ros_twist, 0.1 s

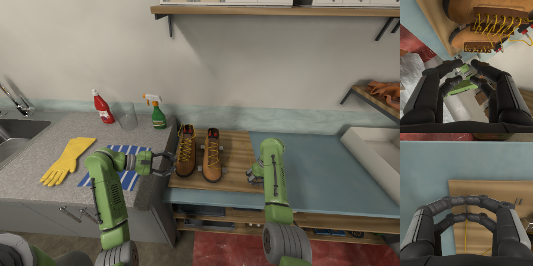R 532 -249 37, 1 -1 -100, -3 100 -1, 0, tips 18 -7 129, 18 5 129, -18 8 130, -18 -8 130. L 496 152 197, 35 -82 -45, 83 4 56, 14, tips 19 15 146, 18 -15 147, -18 -15 147, -18 15 146. Base. Camera 116 14 723, 74 4 -67, 6 -100 1

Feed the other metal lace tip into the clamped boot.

right_twist: {linear: {x: -0.016, y: 0.062, z: 0.075}, angular: {x: -0.20, y: -0.18, z: 0.59}}
right_gripper: {position: 0.000}
right_thumb: {thumb_x: 0.000, thumb_y: 0.000, thumb_z: 0.000}
right_index: {index_x: 0.000, index_y: 0.000, index_z: 0.000}
right_middle: {middle_x: 0.000, middle_y: 0.000, middle_z: 0.000}
right_ring: {ring_x: 0.000, ring_y: 0.000, ring_z: 0.000}
left_twist: {linear: {x: 0.000, y: 0.000, z: 0.000}, angular: {x: 0.00, y: 0.00, z: 0.00}}
left_gripper: {position: 0.014}
left_thumb: {thumb_x: 0.000, thumb_y: 0.000, thumb_z: 0.000}
left_index: {index_x: 0.000, index_y: 0.000, index_z: 0.000}
left_middle: {middle_x: 0.000, middle_y: 0.000, middle_z: 0.000}
left_ring: {ring_x: 0.000, ring_y: 0.000, ring_z: 0.000}
cmd_vel: {linear: {x: 0.000, y: 0.000}, angular: {z: 0.00}}
